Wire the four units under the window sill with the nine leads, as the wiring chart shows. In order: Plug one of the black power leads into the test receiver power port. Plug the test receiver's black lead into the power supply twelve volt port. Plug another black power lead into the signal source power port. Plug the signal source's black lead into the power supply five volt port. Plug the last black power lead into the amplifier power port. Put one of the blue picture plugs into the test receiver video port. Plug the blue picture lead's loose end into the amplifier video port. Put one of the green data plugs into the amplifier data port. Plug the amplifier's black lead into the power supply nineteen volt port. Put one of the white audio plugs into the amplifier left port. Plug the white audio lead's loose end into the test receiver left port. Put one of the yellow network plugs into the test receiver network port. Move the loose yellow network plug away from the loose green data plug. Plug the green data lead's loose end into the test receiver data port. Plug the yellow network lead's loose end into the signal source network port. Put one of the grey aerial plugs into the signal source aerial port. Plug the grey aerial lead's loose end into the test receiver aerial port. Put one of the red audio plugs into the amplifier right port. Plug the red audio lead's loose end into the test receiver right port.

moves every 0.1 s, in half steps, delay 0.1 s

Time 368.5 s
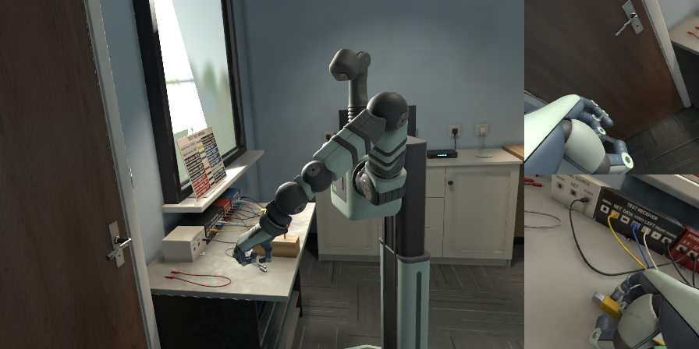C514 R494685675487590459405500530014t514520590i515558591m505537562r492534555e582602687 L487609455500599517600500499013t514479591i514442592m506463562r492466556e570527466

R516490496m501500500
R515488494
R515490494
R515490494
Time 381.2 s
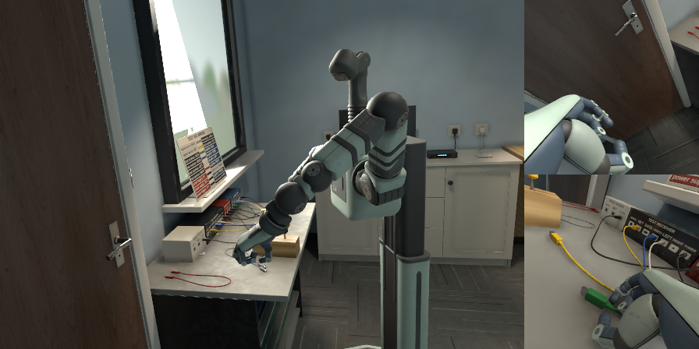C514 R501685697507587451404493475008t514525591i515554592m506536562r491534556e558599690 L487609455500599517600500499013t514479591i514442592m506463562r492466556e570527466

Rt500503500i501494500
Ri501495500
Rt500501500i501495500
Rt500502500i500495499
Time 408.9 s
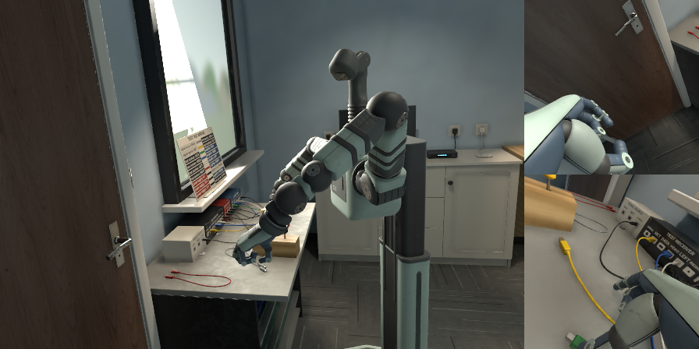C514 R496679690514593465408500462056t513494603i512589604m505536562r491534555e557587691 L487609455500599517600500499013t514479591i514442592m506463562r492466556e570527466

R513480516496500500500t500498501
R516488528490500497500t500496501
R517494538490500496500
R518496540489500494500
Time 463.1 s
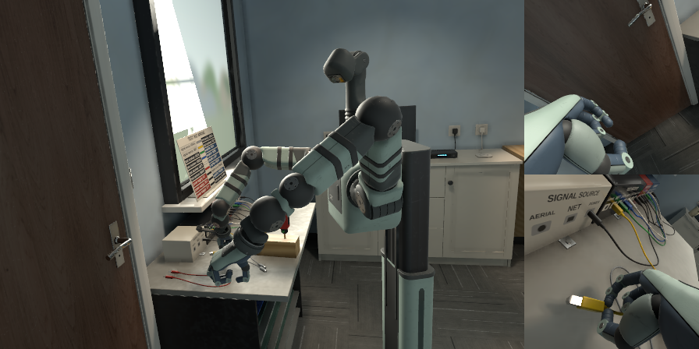C514 R444677612483598493520510597000t513531591i519543591m506538553r492536547e486578601 L475609435501599517600500494013t514479591i514442592m506463562r492466556e559527443

R506524500t502504499i498498499m500499501r500500501
R504520500503498501500m500499502r500499502
R503516501t502504498
R504516500m500500502r500499502
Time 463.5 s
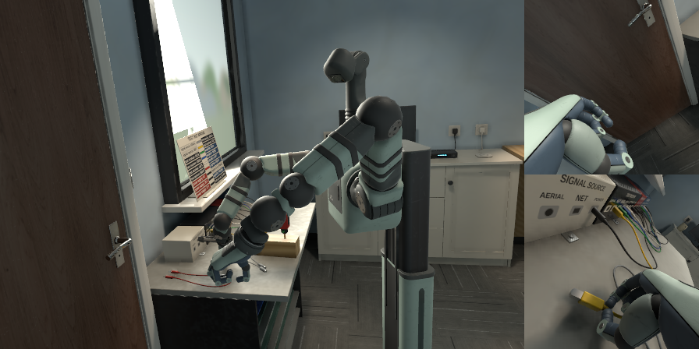C514 R445683611484599503517500599000t513531591i516544592m506537554r492536548e485585594 L475609436501599517600500494013t514479591i514442592m506463562r492466556e559527443

hold
hold
Rt501501499i499500499m500499502r500500502
Rt501496500i499507500m500499504r500499504
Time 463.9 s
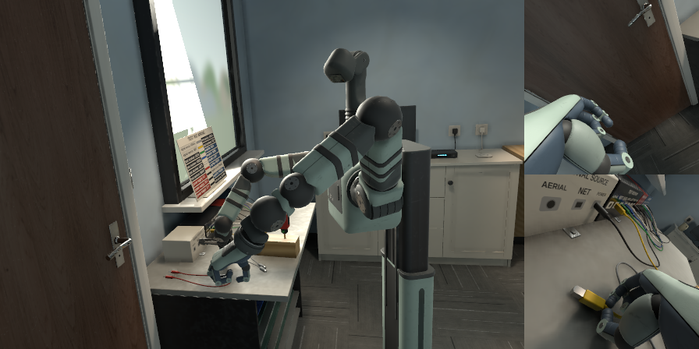C514 R445685611484599503517500599000t513531591i517544592m506537556r492535549e485586594 L475609435501599517600500494013t514479591i514442592m506463562r492466556e559527443

Rt501493500i498511500m499500505r500499505
Rt501492500i499511500m500500502r500499504
Rt500495500i499506500m500500503
Rr500500501
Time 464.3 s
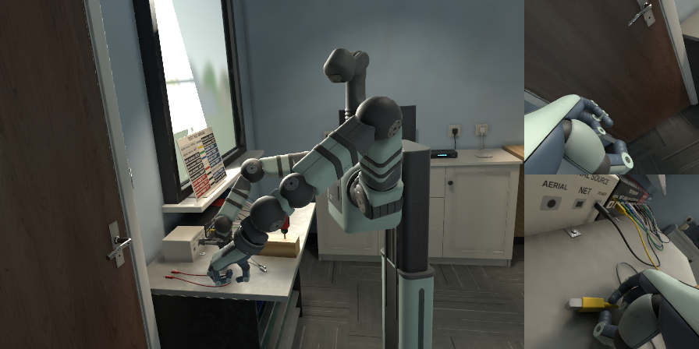C514 R445685611484599503517500599007t514525591i515554592m505537560r492534554e485586594 L475609435501599517600500494013t514479591i514442592m506463562r492466556e559527443

hold
hold
hold
R501500502501498502500
R501498502499488509500
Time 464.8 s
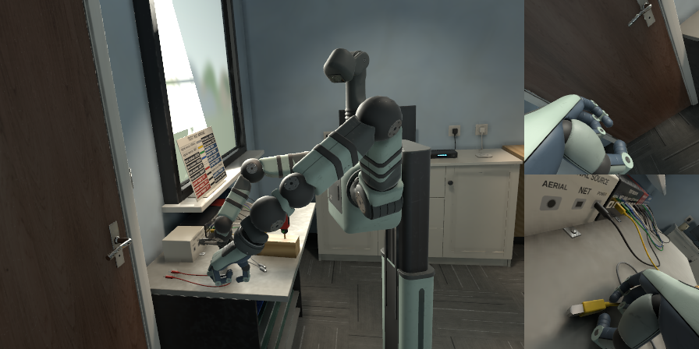C514 R445685611484599503517500599010t514523591i514556592m506536562r492534555e485586594 L475609435501599517600500494013t514479591i514442592m506463562r492466556e559527443

R501496502499476518500
R501494502499470524500
R501494502497470525500
R500494500497470525500
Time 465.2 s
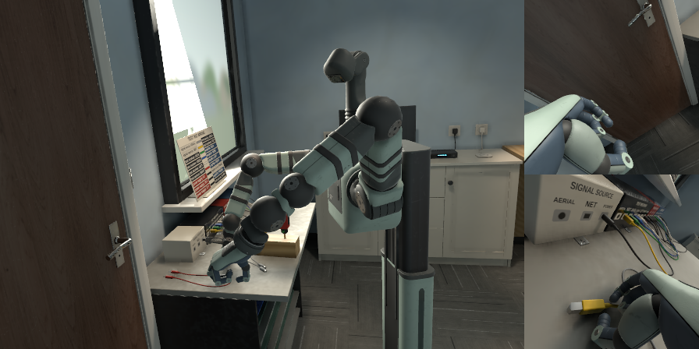C514 R444684611470595498499501600010t514523591i514556592m506536562r492534555e485582598 L475609436501599517600500494013t514479591i514442592m506463562r492466556e559527443

R498496501497468525500
R498496501497470525500
R499496503498474522500
R501496502499484513500
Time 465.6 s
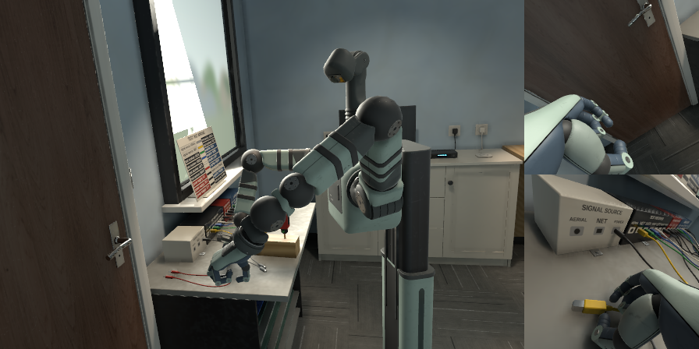C514 R443683610453587487473500596010t514523591i514556592m506536562r492534555e486579603 L475609436501599517600500494013t514479591i514442592m506463562r492466556e559527443

hold
hold
hold
R501500504500492500500t500502499i500498499
R502502506500484500500t501504499i501496499m500500498r500500499
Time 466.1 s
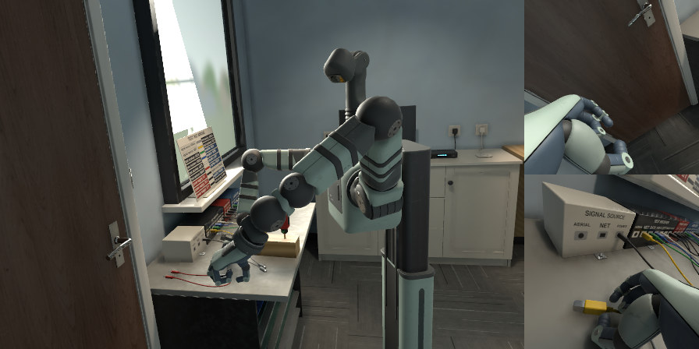C514 R443683610452586485470500595010t514523591i514556592m506536562r492534555e486579604 L475609435501599517600500494013t514479591i514442592m506463562r492466556e559527443

R500504506500480500500t500501500i500499500m499500500r500501500
R500504506500480500500m500500501r500500501
R502502506500480500500m500500501r500500501e504494520
R501502504499480498500
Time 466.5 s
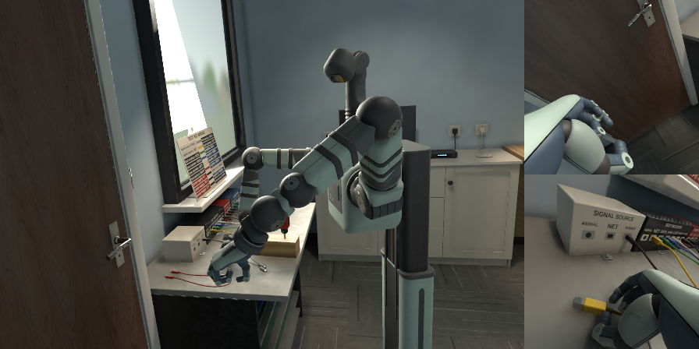C514 R442684611454587479458499591008t514525590i515554591m505536562r492534555e486578606 L475609436501599517600500494013t514479591i514442592m506463562r492466556e559527443

R500502504498480501500
R500502506498480501500
R502502506500480500500
R501504504500482500500
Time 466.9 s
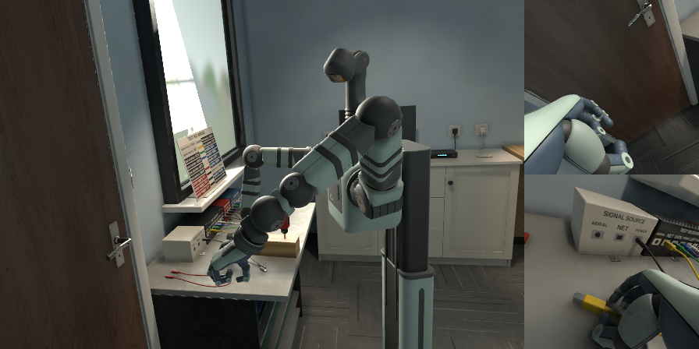C514 R442685612459587471443500582008t514524590i515554591m505536562r492534556e487576609 L475609436501599517600500494013t514479591i514442592m506463562r492466556e559527443

hold
R501500502500496500500
hold
Rt500502500i500499500
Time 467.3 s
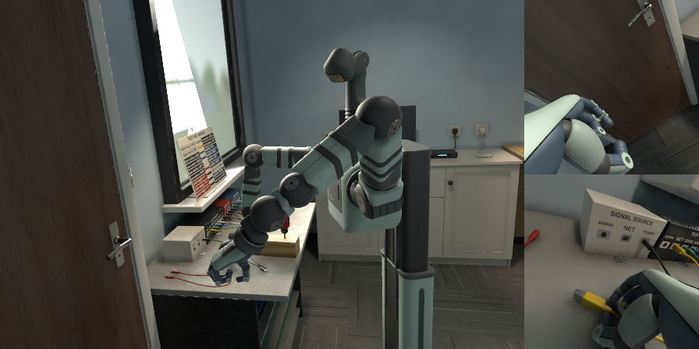C514 R442685612461587469437500578008t514524590i515554591m505536562r492534556e487576609 L475609436501599517600500494013t514479591i514442592m506463562r492466556e559527443

R503498501t500505500i500495500
hold
Ri500495500
Ri500495500
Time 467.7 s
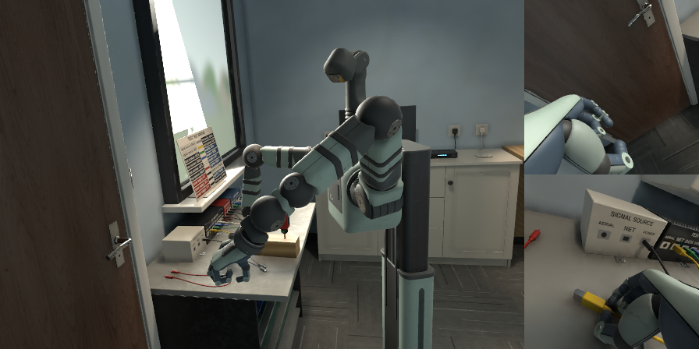C514 R442685612461587469437500578002t514528590i515550592m505536562r492534556e487576609 L475609436501599517600500494013t514479591i514442592m506463562r492466556e559527443

Ri500495500
Rt500502500i500495500
Rt501503500i501495500
Rt500499500i500499500
